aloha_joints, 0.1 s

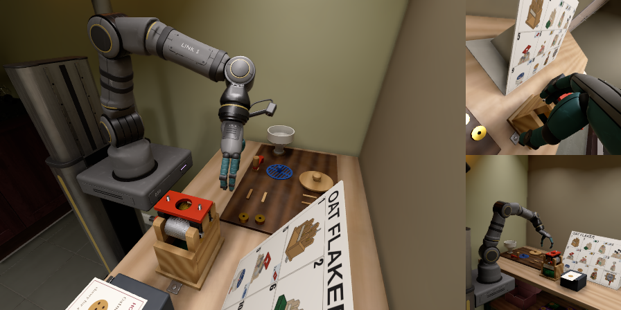R joints 22 12 24 100 -45 73 98, 465 -106 172, -4 -1 -100, 14 -99 1, 59, tips 13 4 105, 18 75 105, 4 75 105. Torso joints 528. Base. Camera 606 -464 453, -31 80 -51, 94 35 -2
[0.380, 0.208, 0.424, 1.747, -0.779, 1.272, 1.713, 0.73, 0.013, 0.004, 0.105, 0.018, 0.075, 0.105, 0.004, 0.075, 0.105, 0.528, 0.000, 0.000, 0.000]

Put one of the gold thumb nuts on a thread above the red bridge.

[0.295, 0.378, 0.396, 1.609, -0.765, 1.456, 2.024, 0.74, 0.013, 0.003, 0.105, 0.018, 0.075, 0.105, 0.004, 0.075, 0.105, 0.528, 0.000, 0.000, 0.000]
